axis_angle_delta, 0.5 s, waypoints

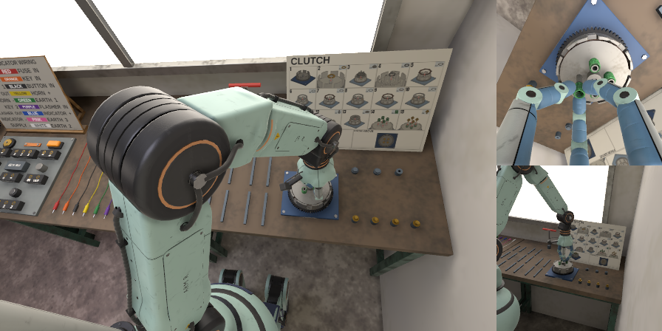R 329 -229 108, -1 -4 -100, 99 17 -1, 11, tips 0 -14 146, 12 7 147, -11 7 147. Base. Camera 21 -212 810, 45 23 -87, 15 -97 -18

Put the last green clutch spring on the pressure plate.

position: 0.0 -0.1 -1.2; rotation: -0.29 -0.96 0.03 0.5; gripper: 0.0; thumb: 0.0 0.5 -0.2; index: -0.7 -0.3 -0.4; middle: 0.7 -0.3 -0.4
base: 0.0 0.0 0.0
